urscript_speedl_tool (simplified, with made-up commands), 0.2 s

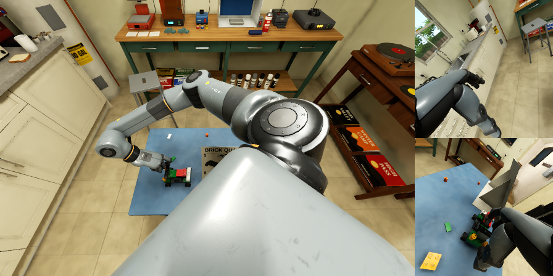R -221 594 228, -5 100 -3, 100 5 -7, 29, tips 17 17 108, 27 81 110, 6 44 74, -13 40 66. L -602 305 -146, -1 100 1, 72 1 -69, 96, tips 17 13 122, 29 -106 123, 6 -107 125, -18 -107 121. Base. Head -46 58. Camera 719, 0 84 53, 100 0 0

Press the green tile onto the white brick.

right: speedl(in_tool([0.173, 0.063, 0.016, -0.09, 0.02, -1.04]), a=5)
right: rq_move(183)
right: set_thumb([0.000, 0.000, 0.000])
right: set_index([0.001, -0.007, -0.001])
right: set_middle([0.000, 0.000, 0.000])
right: set_ring([0.000, 0.000, 0.000])
left: speedl(in_tool([0.000, 0.000, 0.000, 0.00, 0.00, 0.00]), a=5)
left: rq_move(0)
left: set_thumb([0.000, 0.000, 0.000])
left: set_index([0.000, 0.000, 0.000])
left: set_middle([0.000, 0.000, 0.000])
left: set_ring([0.000, 0.000, 0.000])
set_base([0.000, 0.000, 0.00])
set_head([0.00, 0.00])
